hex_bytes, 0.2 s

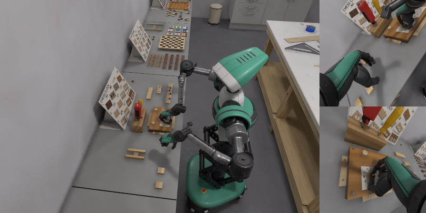R 46 1251 1176, -1 100 0, -79 -1 62, 7, tips 17 31 107, 19 61 108, 7 46 63, -10 43 56, -22 41 51. L 61 1161 899, 0 100 0, 84 0 -54, 44, tips 15 -17 124, 24 -77 125, 7 -77 125, -10 -40 66, -21 -39 59. Base. Camera 2155, 0 68 73, 100 -1 0

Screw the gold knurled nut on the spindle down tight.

7FA7EE800810804D24FFF80080080080080080080080080080080080080080080080080080080080080089E800800800800800800800800800800800800800800800800800800
